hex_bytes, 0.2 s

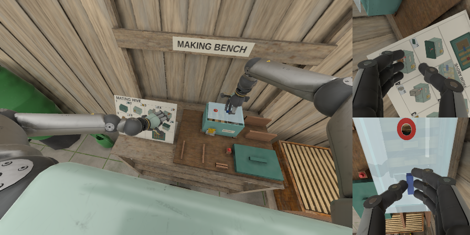R 346 590 477, 1 100 2, 19 -3 98, 8, tips 0 -15 144, 23 9 146, 0 11 147, -23 10 146. L -81 579 392, 44 67 59, -58 72 -38, 25, tips 0 22 145, 23 -21 147, 0 -21 147, -23 -21 147. Base. Head 12 54. Camera 804, 0 81 58, 100 0 0

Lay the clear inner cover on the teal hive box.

7CA84E89B7F37F07FEFFF800800800800800800800800800800800800800800800800800800CC2800800800800800800800800800800800800800800800800800
